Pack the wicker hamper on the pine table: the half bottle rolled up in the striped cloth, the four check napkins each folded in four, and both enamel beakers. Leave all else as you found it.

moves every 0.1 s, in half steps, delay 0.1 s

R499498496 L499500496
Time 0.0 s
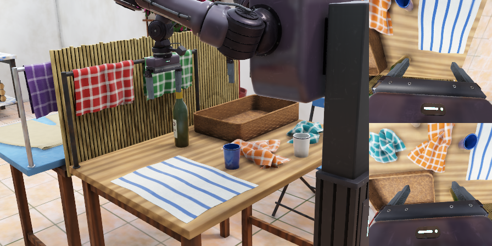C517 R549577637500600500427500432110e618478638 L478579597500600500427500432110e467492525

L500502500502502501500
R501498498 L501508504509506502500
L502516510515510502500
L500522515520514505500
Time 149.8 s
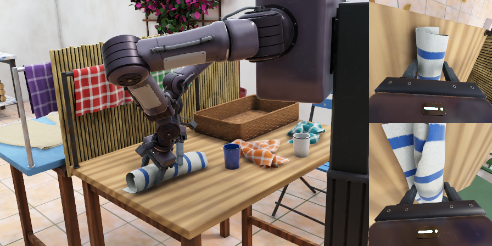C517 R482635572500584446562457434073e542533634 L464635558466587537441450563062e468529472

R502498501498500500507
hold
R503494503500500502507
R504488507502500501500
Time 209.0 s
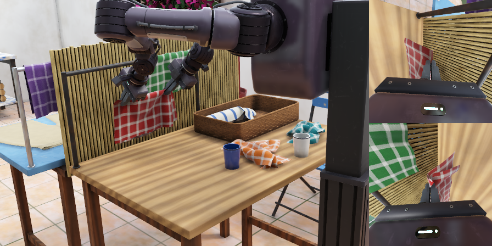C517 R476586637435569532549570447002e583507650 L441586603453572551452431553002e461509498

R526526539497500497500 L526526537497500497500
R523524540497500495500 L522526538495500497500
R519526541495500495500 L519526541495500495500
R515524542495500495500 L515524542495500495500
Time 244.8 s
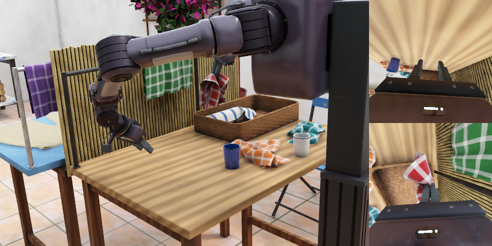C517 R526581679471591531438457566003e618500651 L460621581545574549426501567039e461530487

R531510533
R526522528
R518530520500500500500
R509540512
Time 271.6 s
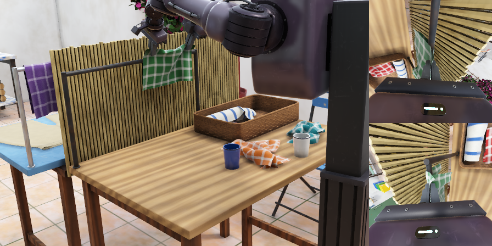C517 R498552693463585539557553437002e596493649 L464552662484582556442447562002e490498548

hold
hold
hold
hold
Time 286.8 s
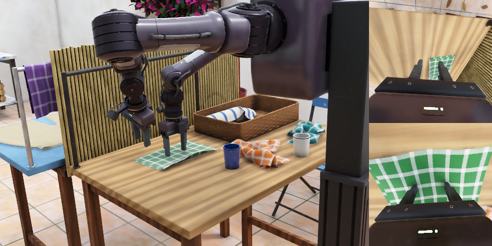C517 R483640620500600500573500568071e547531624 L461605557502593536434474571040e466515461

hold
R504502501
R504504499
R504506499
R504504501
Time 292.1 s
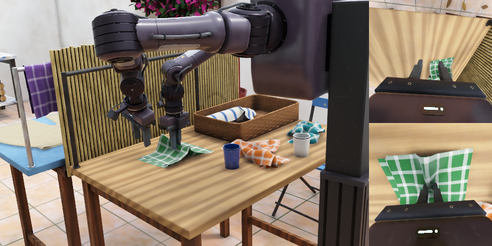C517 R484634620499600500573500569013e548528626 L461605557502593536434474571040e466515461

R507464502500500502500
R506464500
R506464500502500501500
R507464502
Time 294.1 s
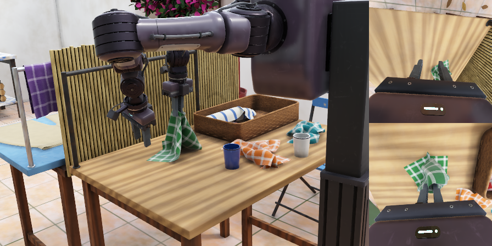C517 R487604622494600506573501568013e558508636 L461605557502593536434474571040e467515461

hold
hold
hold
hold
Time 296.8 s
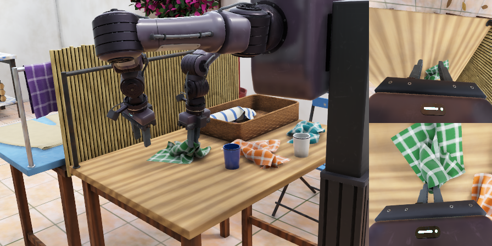C517 R500628600490599512573499568013e555521634 L461605557502593536434474571040e466515461

R513532480501500504500
R513530480e488514487
R510522483e488510487
R509516487500500500510
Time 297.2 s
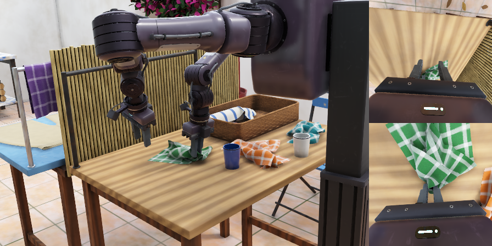C517 R502635595488598513573500568013e553525632 L461605557502593536434474571040e466515462

R507508494500500500508
hold
hold
R502498501
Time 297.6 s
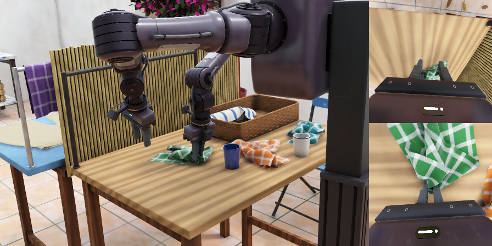C517 R503637594488598513573500568014e552526631 L461605557502593536434474571040e466515462

hold
R502496501500500500514
R502490501
R502484501
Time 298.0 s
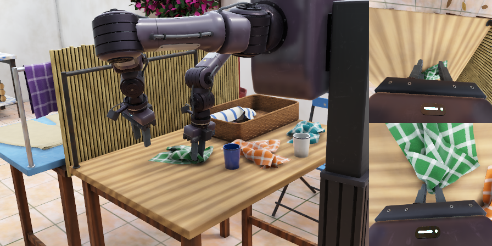C517 R503636594489599513573500568021e552526631 L461605557502593536434474571040e466515462

R503478503
R503472505500500502513
R505462511500502502500
R508452516500502500503
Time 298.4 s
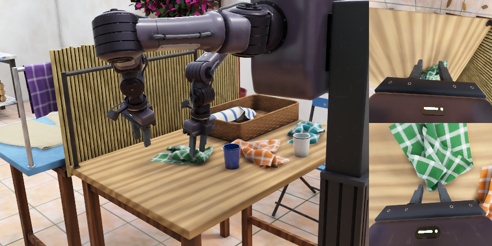C517 R503631595488598513574500568038e553524632 L461605557502593536434474571040e466515462

R510450522500506500500
R509454527498510500500
R513464534498514500500
R516474537496520501500
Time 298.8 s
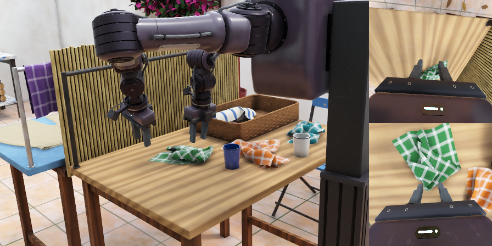C517 R504620601488598513577501563041e558517637 L461605557502593536434474571040e466515462

R515482542497526503500
R515486544497528503500
R518488545496530501500
R518488547496530501500
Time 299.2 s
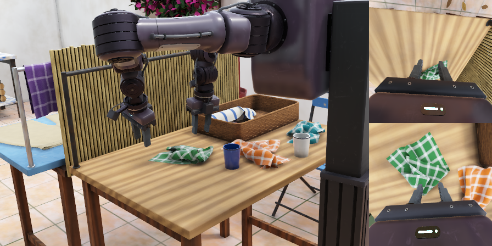C517 R508617610489599512588504547041e566516642 L461605557502593536434474571040e466515461

R519488549497530503500
R518490547495532503500e536492518
R518490547495532503500
R518488547497530503500
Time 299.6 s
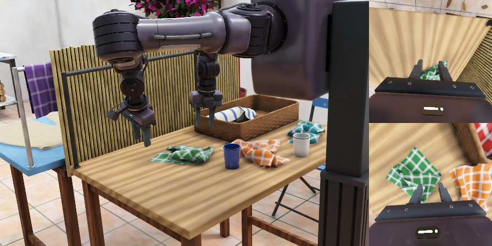C517 R511615621490599511597507524041e574515647 L461605557502593536434474571040e467515461

R518488545497530503500
R517490543497528503500
R513492534496522501500
R508494523498516500500
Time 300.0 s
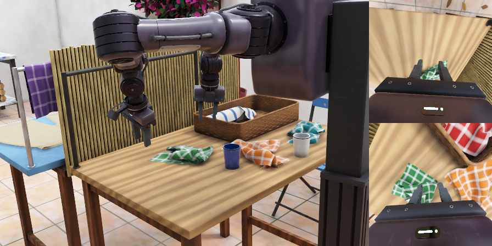C517 R515612630491599511600509502041e582514650 L461605557502593536434474571040e467516461

R505496511
R503498503
hold
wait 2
R498502500498504500500 L503504512498498500500
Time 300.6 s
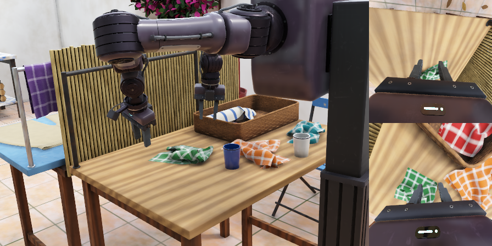C517 R515612633491599511600509497041e584514651 L461605557502593536434474571040e467516461

R492508502498510500500 L505510526494494500500
R485514504498514499500 L505518544492492500500
R477516508495518497500 L506524556489490499500
R475516508496520499500 L507524560487488499500e477496605
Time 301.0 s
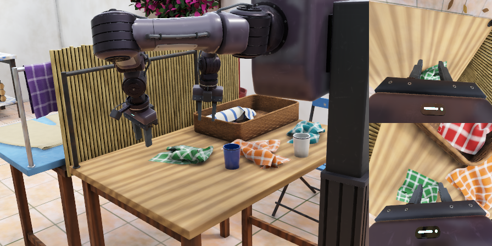C517 R513614633492599510599509490041e582516650 L461608562501595532432477569040e463515470

R477518506496520499500 L510524562485488500500
R479518505496520499500 L510524562487488499500
R477516506496522499500 L510526562487488499500
R476516504495522497500 L508524562487488499500
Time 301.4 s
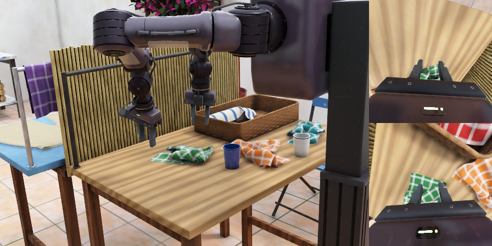C517 R507618635495600507596507474041e576519648 L463614576500597522425485564040e460516492

R475518506495520497500 L508524562487486499500
R475518506496520499500 L505526561487486499500
R475516506498520499500 L507526560487488499500
R478518504496520499500 L509526560487488499500
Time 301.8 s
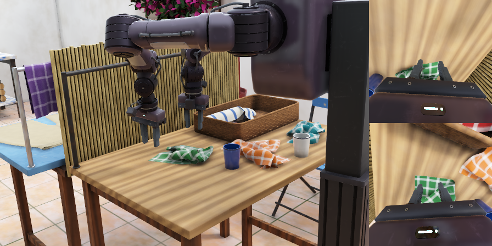C517 R501622637498600504591504458041e569523645 L464620590499599512419492558040e463520514

R478522504496520499500 L510528555487488499500
R480530503498516499500 L509534549490490501500
R482536503498512500500 L507540542494494500500
R485546500498508500500 L507550529496496499500
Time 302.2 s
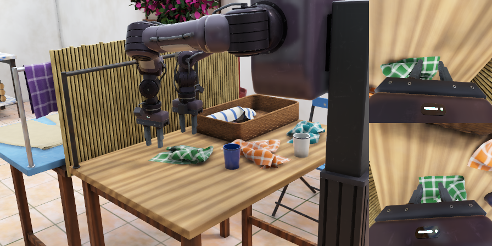C517 R495628638500600501584501446041e563528640 L466627603499600502414498551040e473526534

R489552499500504500500 L507554519
R493544498 L507544511
R497530497 L503530503500500502500
R499514496 L502514500
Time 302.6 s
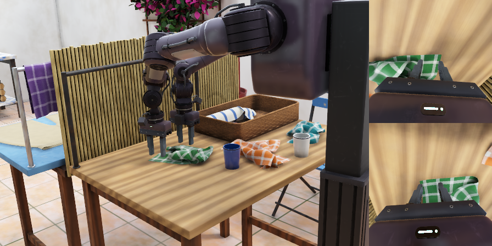C517 R493639639500600500582500442041e559534635 L467639609500600500413500549040e483535544

hold
hold
hold
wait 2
L502498493
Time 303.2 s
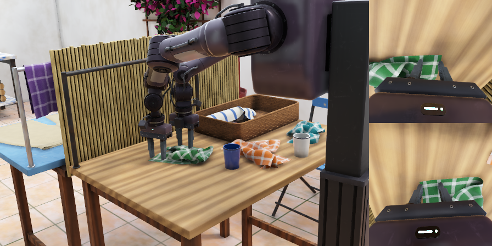C517 R492641638500600500582500442041e558536634 L467641609500600500413500549040e484536545

R501498496 L502498491
L500498492
hold
hold
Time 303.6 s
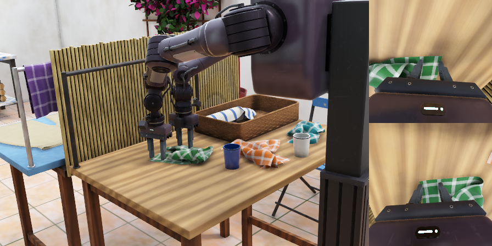C517 R492641638500600500582500442041e558536634 L467641609500600500413500549040e483536544

R503498497
R505498495 L507500494
R509502494 L510502491
R509504494 L508504492
R505506497 L505506495
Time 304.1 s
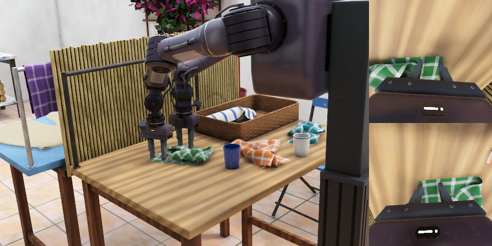C517 R493641638500600500582500443041e558536635 L467641608499600500413500549040e483536544

R503506497 L503506497
R503508497 L503506495
hold
R503508497500500500493 L501506498500500500494
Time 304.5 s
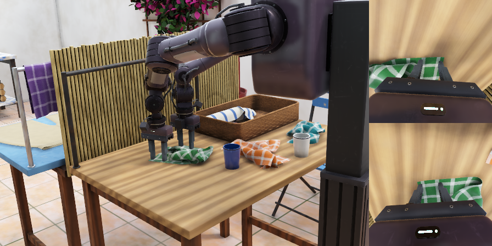C517 R493642637500600500582501442040e558536634 L468642608499600500413499549040e483537544

hold
hold
R502508500500500500500
hold
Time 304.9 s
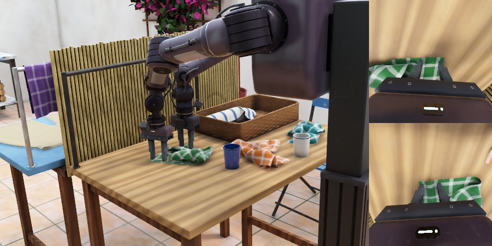C517 R493642637500600500582500442034e558536634 L468642608500600500413500549040e484537544

hold
R502506500500500500496 L501504496500500500495
hold
R503506497500500500494 L501506496500500500494
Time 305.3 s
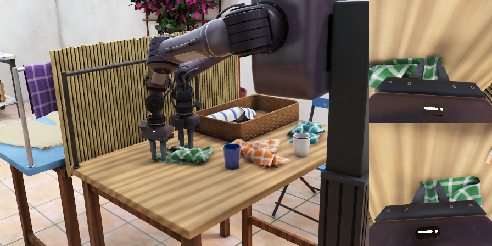C517 R493642637500600500582500442030e558536634 L468642608500600500413500549030e483537544

hold
R503506497500500500495 L501504496500500500495
hold
R503506497500500500494 L501506496500498500495
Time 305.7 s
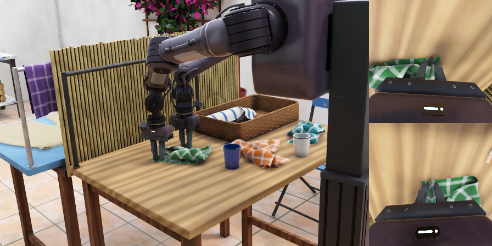C517 R493642637500600500582500442020e558536634 L468642608500600500413500549020e483537544

hold
R503506497500500500496 L503504495500500500495
hold
R504508499500500500496 L501506496500500500497
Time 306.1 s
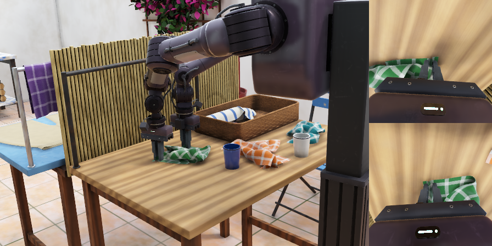C517 R493642637500600500582500442011e558536634 L468642608500600500413500549010e483537544

hold
R503506497 L503506495498500500495
hold
hold
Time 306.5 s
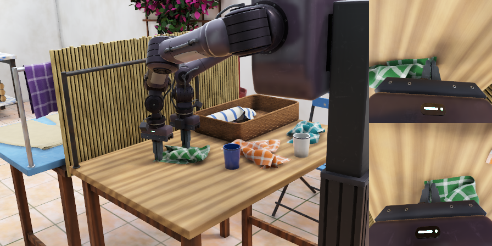C517 R493642637500600500581500442004e558536634 L468642608500600500413500549002e484537544

R503508497
hold
R503506497
hold
hold
hold
R503508497
hold
R503506497
hold
hold
R503508497
hold
R503506497
hold
hold
R503508497
hold
R503506497
hold
hold
R503508497
hold
hold
R503506497
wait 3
R503508497
hold
hold
R503506497
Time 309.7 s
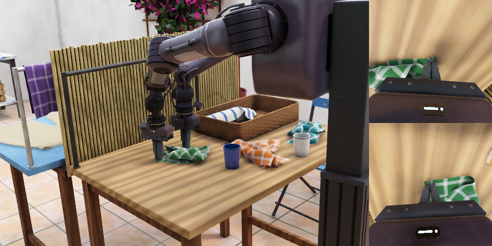C517 R493642637500600500581500442004e558537634 L468642608500600500413500549002e484537544

hold
hold
R503508497
hold
R503506497
hold
hold
R503508497
hold
hold
R503506497
hold
hold
R503508497
hold
R503506497
hold
hold
R503508497
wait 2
R503506497
hold
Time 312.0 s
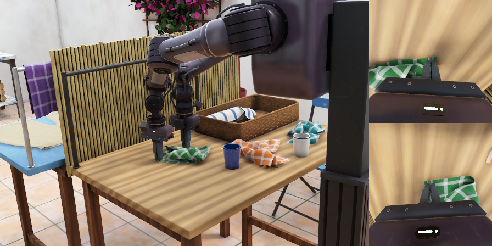C517 R493642637500600500581500442004e558537634 L468642608500600500413500549002e484537544

hold
R503508497
hold
hold
R503506497
hold
hold
R503508497
hold
hold
R503506497
hold
hold
R503508497
hold
hold
R503506497
hold
hold
R503508497
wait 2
R503506497
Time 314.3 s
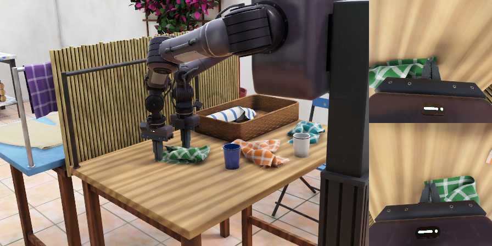C517 R493642637500600500581500442004e558537634 L468642608500600500413500549002e484537544

hold
hold
R503508497
hold
hold
R503506497
hold
hold
R503508497
hold
hold
R503506497
hold
hold
R503508497
hold
hold
R503506497
hold
hold
R503508497
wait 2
R503506497
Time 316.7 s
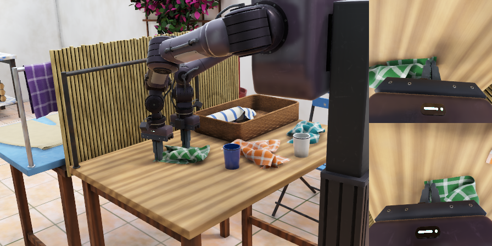C517 R493642637500600500581500442004e558537634 L468642608500600500413500549002e484537544

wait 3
L501504496
R504500499 L501500496502502501500
R504494499502502501500 L501492496502504501500
R504482501502504501495 L499480494502506501500
R504468501503504503500 L499468494503506503500
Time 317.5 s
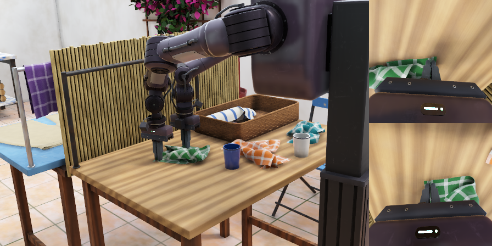C517 R493641637499600501581501442003e559536635 L468641608499600501413499550002e482536543

R506464500503504503500 L499464494503506503500
R506466500503504503500 L499466494503506503500
R504468501503504503500 L497468497503508503500
R503470503503504503500 L497470497503508503500
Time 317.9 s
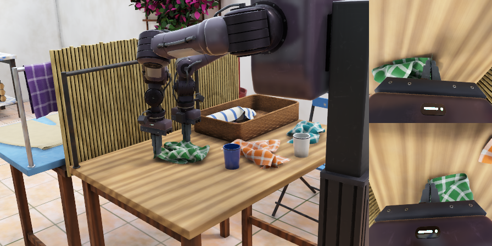C517 R494635638497600503579504439002e563533639 L467634607497600503416496554002e477531539

R502476501502502501500 L497476497
R504484501502502501500 L499484496502504501500
R502490500 L501490496
hold
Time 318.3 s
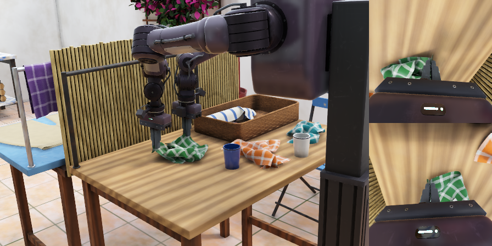C517 R494630639495600505578507438002e565530641 L466629607495600505419493558002e475528537

hold
hold
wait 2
L502500500
hold
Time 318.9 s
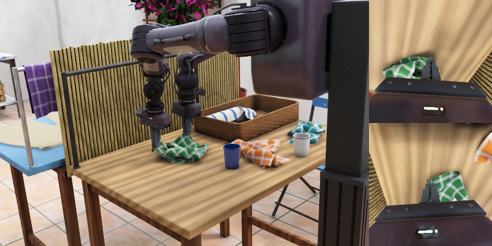C517 R494629639495600505578507437002e565530641 L466629607495600505419493558002e474527536

hold
hold
R504488499 L499490496
R504476499502502501500 L497478495500504502500
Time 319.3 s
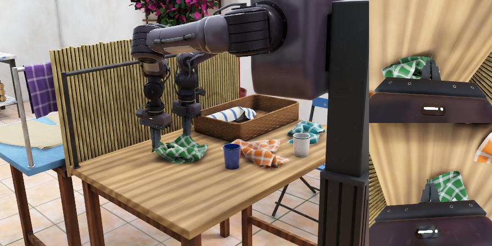C517 R494629639495600505578507437002e565530641 L466629608495600505419493558002e475528536

R505462503503506503500 L493462496503508503500
R505454503503506503500 L489450497503508503500
R505448505503506503500 L486446495503508503500
R505446505503508503500 L486448495501510504500e492466494
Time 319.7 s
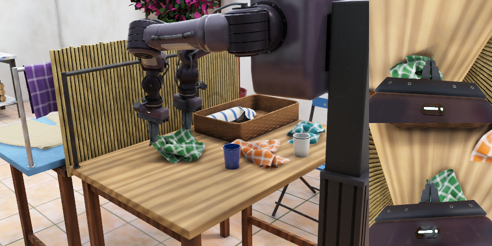C517 R495622640493600507575509435002e568526643 L464622607493600507422490561002e472523534

R505446505503508503500e510470508 L486448493501510504500e495464495
R507446504503506503500 L486446495503510503500
R506444507503506503500 L485444498503508505500
R505448505503506503500e509470504 L486448495503508505500
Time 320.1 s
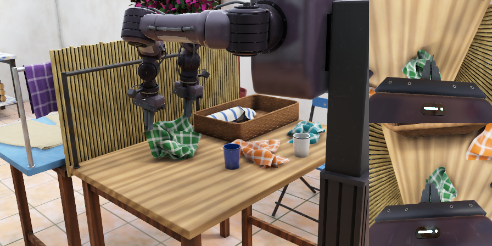C517 R496610642491599510571513431002e572520646 L461610607491599510427487567002e470515530

R503446505503506503500e502458500 L486446495503508503500
R503446505503504503500e501454498 L486446495503506503500
R500446506503504503500e501456496 L490446501503504503500
R500446506505502503500e502452493 L490446501503504503500
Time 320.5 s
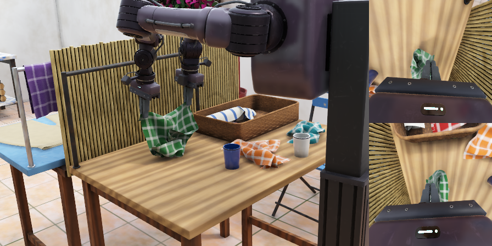C517 R496598643489599512568517429002e575511647 L457598606488599513431483570002e469508526

R498446509505502503500e502454491 L490446501503504503500
R496446507503502503500e501454489 L490446502503502503500
R494446508503500503500e498452486 L489446505503500503500
R494446510505500503500e500456485 L489446505503500505500e511468501
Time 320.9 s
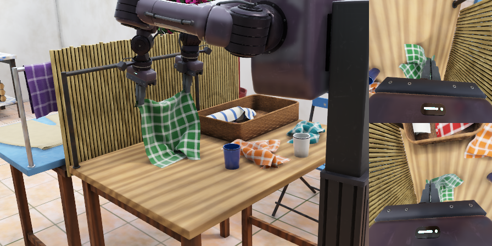C517 R495586645486598515566520428002e576500646 L455586607486598515433480572002e469502524

R496444509505500503500e500460485 L491444504503500505500e513460501
R496444507503500503500e501468487 L493444504505500503500e513466501
R496446507503500503500e501476489 L490446502505500503500
R496452509505500503500e500482492 L490450502503500503500
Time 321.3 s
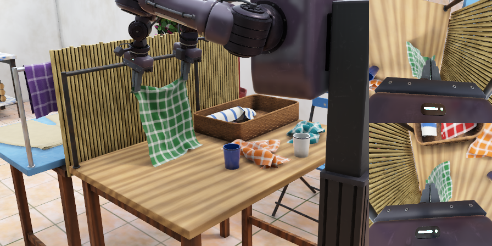C517 R494574648484597518566524429002e578491643 L452574609483597518434476571002e471494523

R496460507503500503500e498482492 L492460502502500501500
R499472502502500501500e498484490 L496474501502500501500
R500486500e494492493 L498486500
Re493498496
